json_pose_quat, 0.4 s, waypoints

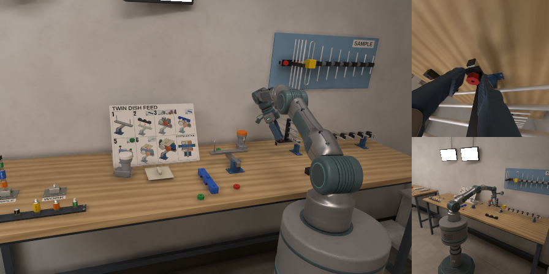R 542 -477 99, -47 -22 -85, 44 -90 -1, 32. Base. Camera -312 943 631, 67 -67 -33, -69 -72 5
{"arm": {"position": [0.542, -0.477, 0.099], "rotation": [0.058, 0.938, 0.217, -0.265], "gripper": 0.032}, "base": [0.000, 0.000, 0.000]}

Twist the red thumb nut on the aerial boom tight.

{"arm": {"position": [0.548, -0.468, 0.099], "rotation": [0.154, 0.800, 0.531, -0.230], "gripper": 0.036}, "base": [0.000, 0.000, -0.001]}
